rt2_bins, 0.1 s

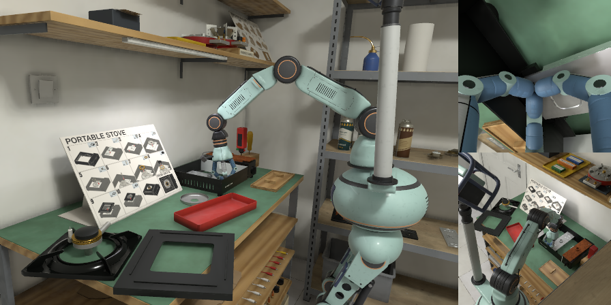R 513 173 39, -21 -1 -98, 49 -87 -10, 3, tips 0 -10 132, 9 4 132, -8 5 132. Base. Camera -72 1291 443, 45 -87 -22, -88 -46 4

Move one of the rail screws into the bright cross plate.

0 128 128 128 128 128 128 255 128 128 128 128 128 128 128 128 128 128 128 128
